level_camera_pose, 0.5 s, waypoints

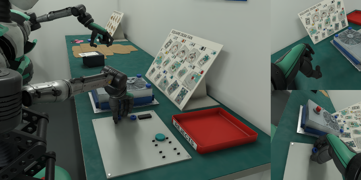R -60 418 675, 0 100 -1, 15 1 99, 36, tips 15 21 125, 21 72 125, 4 72 125, -12 73 122, -28 75 110. L -171 263 1101, 6 95 -30, -98 0 -22, 31, tips 16 -15 107, 16 -78 107, 6 -43 74, -10 -40 66, -22 -39 59. Base. Camera 433, 1 42 91, 100 -2 0
R485605419500600499515501599036t500500500i500500500m500500500r500500500l500500500 L457566525506595470402500478031t500500500i500500500m500500500r500500500l500500500 B500500500

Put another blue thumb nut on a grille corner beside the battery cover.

R485605419500600499515501599025t500506500i500496500m500495500r500494500l500496500 L457566525506595470402500478030t499500500
